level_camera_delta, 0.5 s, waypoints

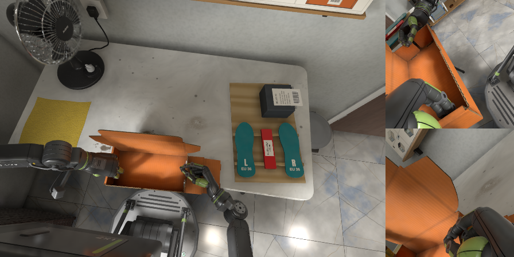R -29 756 106, -99 10 12, 13 3 99, 0, tips 18 61 117, 20 67 124, 6 45 63, -10 43 56, -22 42 51. L -290 777 111, -10 100 -1, -99 -10 8, 9, tips 16 -32 125, 23 -56 125, 6 -57 124, -10 -40 58, -22 -40 55. Base. Camera 809, 1 94 35, 100 -1 0

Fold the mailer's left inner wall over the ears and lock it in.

R500511498496500501500t498502499i498492497m500499500r500500500l501499500 L500501500500500500491t502470488i498512496m499513494r500500505l501500502 B500500500
